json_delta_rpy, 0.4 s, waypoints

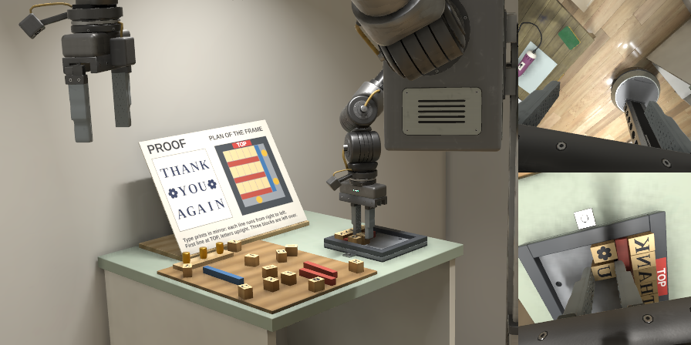R 268 -493 43, 1 0 -100, 84 -54 1, 27. L 461 469 456, 0 0 -100, 0 -100 0, 110. Camera -31 1496 621, 26 -94 -21, -97 -26 -4

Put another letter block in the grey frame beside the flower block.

{"right": {"position": {"x": 5.5, "y": -1.1, "z": -1.5}, "rotation": {"roll": 0.0, "pitch": -0.1, "yaw": 0.0}, "grip": 0.00}, "left": {"position": {"x": -0.2, "y": 0.0, "z": 0.1}}}
